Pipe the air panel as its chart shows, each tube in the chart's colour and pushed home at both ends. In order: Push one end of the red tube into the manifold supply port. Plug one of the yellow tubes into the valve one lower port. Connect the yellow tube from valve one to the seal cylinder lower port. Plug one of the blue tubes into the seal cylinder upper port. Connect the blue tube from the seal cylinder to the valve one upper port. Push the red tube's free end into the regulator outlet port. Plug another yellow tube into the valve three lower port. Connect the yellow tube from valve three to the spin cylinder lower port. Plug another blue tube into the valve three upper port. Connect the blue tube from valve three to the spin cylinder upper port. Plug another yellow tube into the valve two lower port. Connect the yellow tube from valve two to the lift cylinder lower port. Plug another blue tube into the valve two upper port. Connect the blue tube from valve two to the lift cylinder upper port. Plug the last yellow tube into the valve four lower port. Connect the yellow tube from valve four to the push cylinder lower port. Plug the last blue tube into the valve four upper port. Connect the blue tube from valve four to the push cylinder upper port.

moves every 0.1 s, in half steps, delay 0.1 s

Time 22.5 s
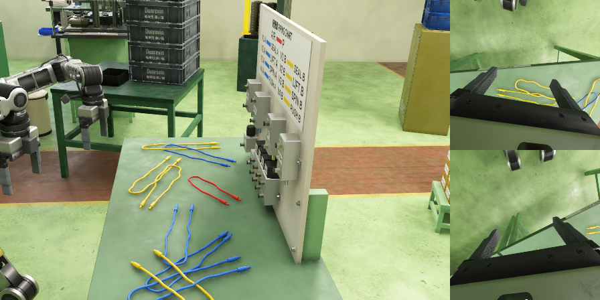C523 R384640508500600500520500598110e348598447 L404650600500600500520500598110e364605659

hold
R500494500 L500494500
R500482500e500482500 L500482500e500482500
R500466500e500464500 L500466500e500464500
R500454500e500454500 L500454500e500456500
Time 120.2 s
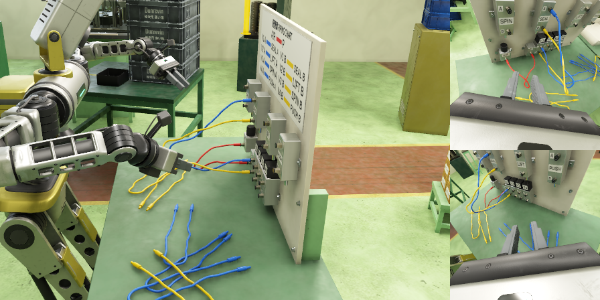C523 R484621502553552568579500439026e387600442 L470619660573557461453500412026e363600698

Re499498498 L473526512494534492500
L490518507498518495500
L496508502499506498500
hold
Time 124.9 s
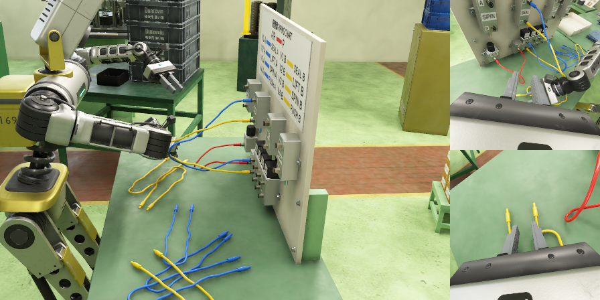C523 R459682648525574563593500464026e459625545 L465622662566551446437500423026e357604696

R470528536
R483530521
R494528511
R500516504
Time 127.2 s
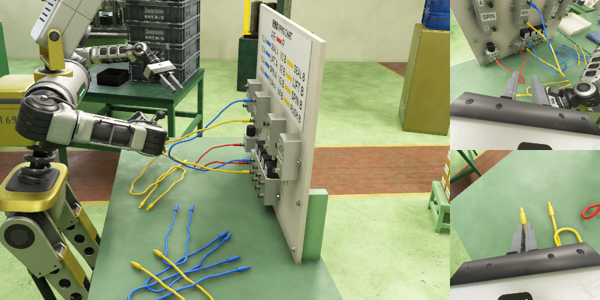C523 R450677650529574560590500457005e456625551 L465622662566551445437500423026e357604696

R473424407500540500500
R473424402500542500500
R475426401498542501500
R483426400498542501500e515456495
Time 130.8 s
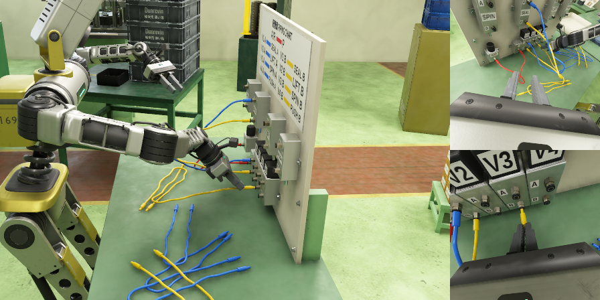C523 R523674577566575508512500401005e468610506 L465622662566551446437500423026e357604696

hold
hold
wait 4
R519498498500502496500
R530498498499502494500
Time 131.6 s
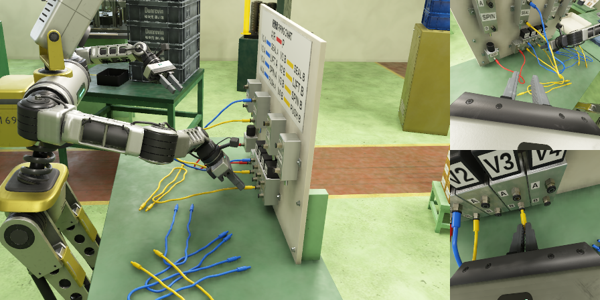C523 R523674577566575508512500401005e468610506 L465622662566551446437500423026e357604696

R536498497499502494500
R544494495500502491500
R548496494
R542498492500502491500
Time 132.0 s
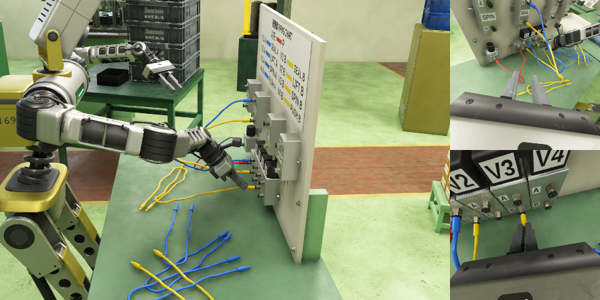C523 R526674577567574508512500401005e468611508 L464622662566551446437500423026e357604696

hold
hold
hold
R539498493
R526500495499502494500
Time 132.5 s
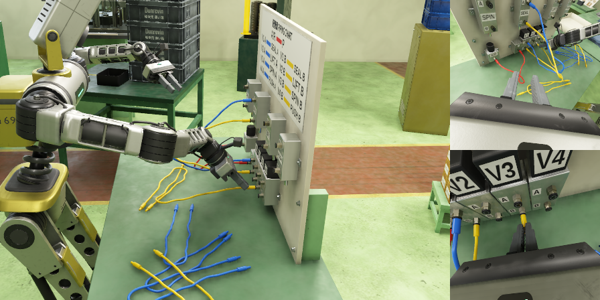C523 R526674577567574508513500401005e468611508 L464622662567551446437500423026e357604696

R509500496501502497500
R497502497502502499500e501494497
R489502500501502502500
R489502500
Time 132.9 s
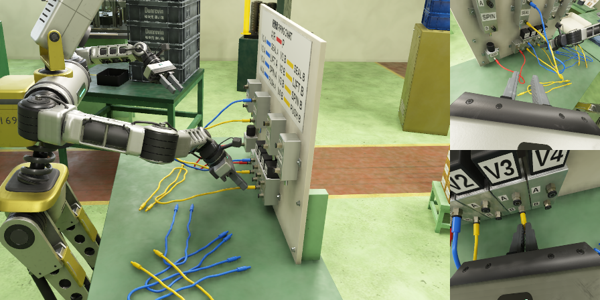C523 R525674577566574508512500401005e468610507 L465622662566551446437500423026e357604696

R494502501
R498502501500498500500
R502502499
R502502499500500500500
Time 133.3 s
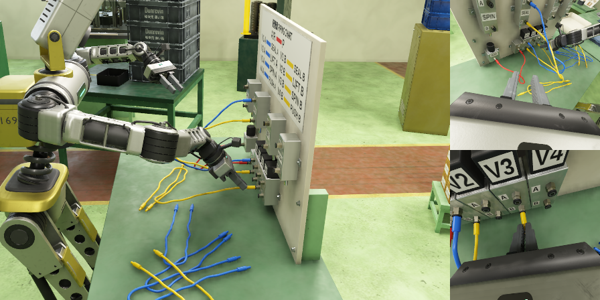C523 R525674577566574508512500401005e468610507 L465622662566551446437500423026e357604696

hold
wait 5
R500500500500500500522 L522506499504484505500
L542514496508468512500
L550520493507460516500
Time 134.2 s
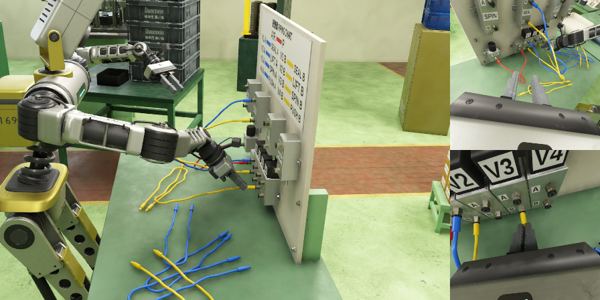C523 R525674577567574508512500401008e468610507 L466623662568553449440500420026e358603696

R500500500 L550520493507456516500
R493492499 L545524493507452516500
R479476496 L539532493506446517500
R467460495 L532538494505442520500
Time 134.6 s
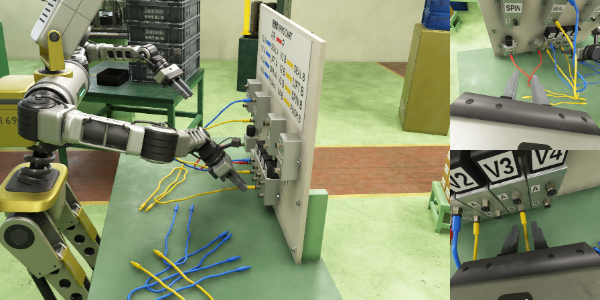C523 R524673577566574508512500401027e468610506 L477628660573564476468500405026e370599700

R457440488500498500500 L521548493501438522500
R454422481500496500500 L507558490499434522500
R461408467500492496500e489444446 L488566488497434523500
R470404452499486494500 L475572487493434523500
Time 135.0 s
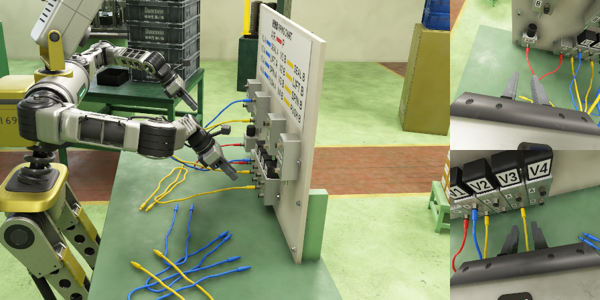C523 R516661574567574509513500401027e468603500 L481638658564576508513500401026e391600701

R472412434501480493500 L460580485490434522500
R469422422503476492500 L448586482488434521500
R468430414503472492500 L440588479485434520500
R464436411502472490500 L436586476482434519500e538530483
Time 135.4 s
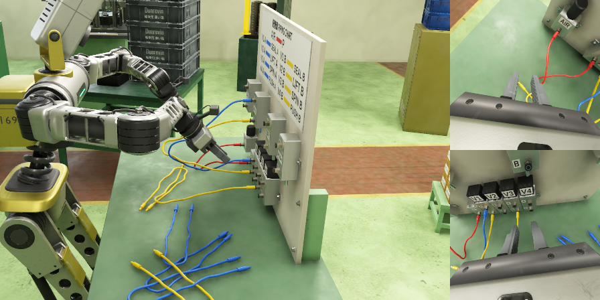C523 R509642561569570519527500404027e460593480 L474656655541586529558500419026e408605697

R463442409504472489500 L437576472481434515500e526526488
R462446407505470491500 L438562464477434513500e517528488
R461448404505470491500 L439530453476434511500e515522489
R459452404507470490500 L447504447477440508500e514510492
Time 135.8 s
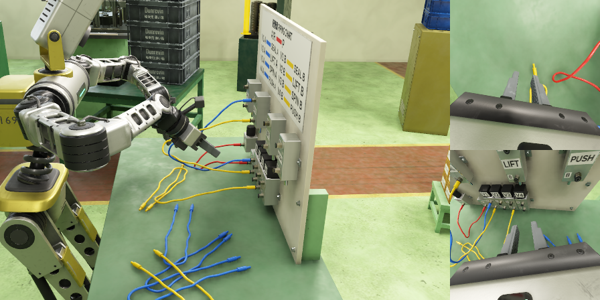C523 R501629541567564536547500412027e436592454 L460672649515594530590500456026e414612694

R459458404507470490500 L471512465485458505500
R461464404507470490500 L497534488492478501500
R462478405507470490500 L507530501
R462494405507470492500 L503512501498498501500
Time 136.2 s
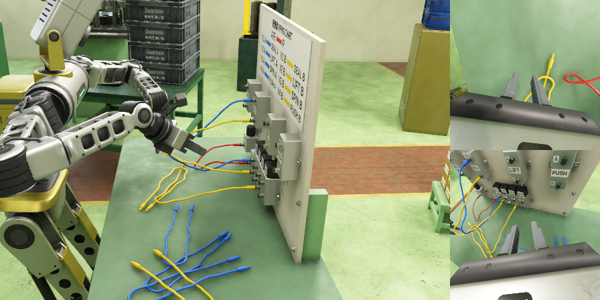C523 R491619520562558554566500424027e405599442 L453676641503598521599500487026e416615692

R467514423506474495500e428534502
R476528447505482496500
R488522473501490497500
hold
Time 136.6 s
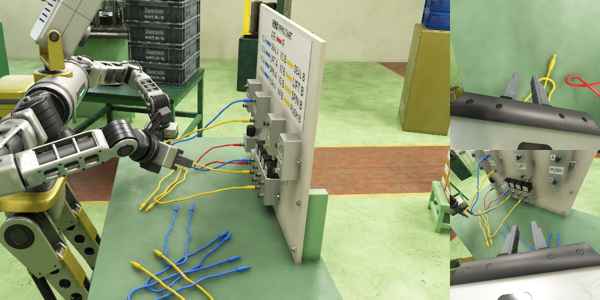C523 R484621504554551567578500437027e388607442 L453678641502598521599500488026e416616692

R499502498500498500500
R500502500
hold
hold
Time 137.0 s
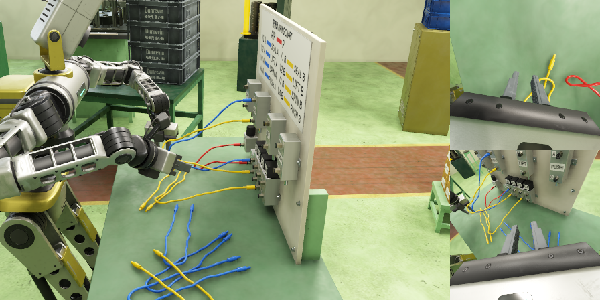C523 R483622503552551568579500439027e387607442 L453678642502598521599500488026e416615692

hold
L523500483500500500488
L547500463500502500500
L563502450
L564508451
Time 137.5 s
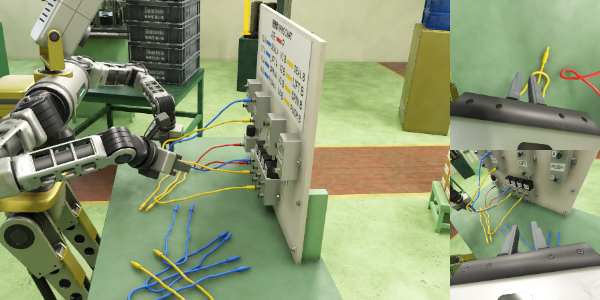C523 R483622503552551568579500439027e387607442 L460678636502598521599501487014e421617689

L547530472499502498500
L527554497
L510556508
L502544510
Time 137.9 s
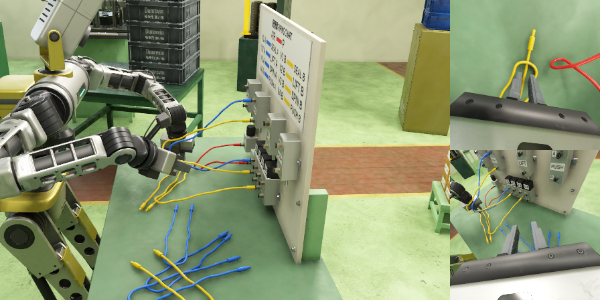C523 R483622503552551568579500439027e387607442 L469686632502598520599500487014e430621681

L500524515
L503508525
L504500529
L502498528
